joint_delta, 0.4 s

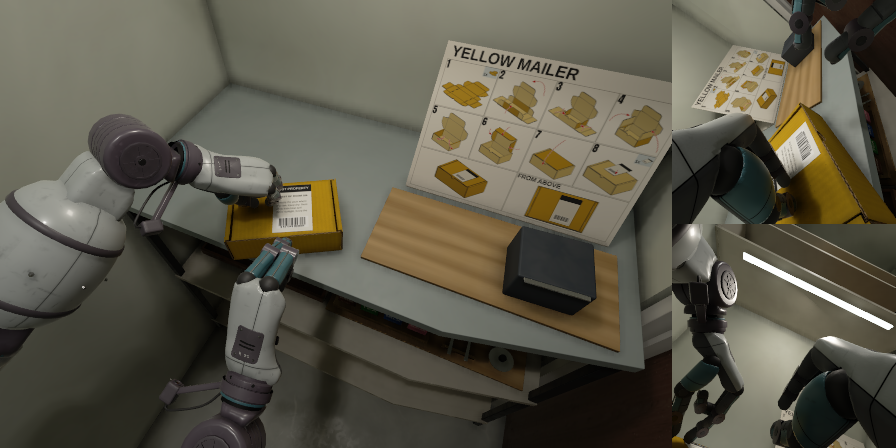R joints 9 19 -42 115 -91 -55 94, 592 -55 1010, 95 -12 -30, 29 -13 95, 6, tips 21 39 153, 24 76 155, 9 55 93. L joints 42 19 -29 95 47 -68 -47, 744 35 948, 39 3 -92, -28 95 -9, 1, tips 21 -43 153, 24 -74 155, 9 -54 93. Torso joints 558. Base. Camera 337 -177 1463, 58 9 -81, 14 -99 -1

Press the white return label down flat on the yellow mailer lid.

R502499500500501501499501t500500500i500500500m500500500 L519481503458502508478501t501500500i500500500m500500500 B500500500
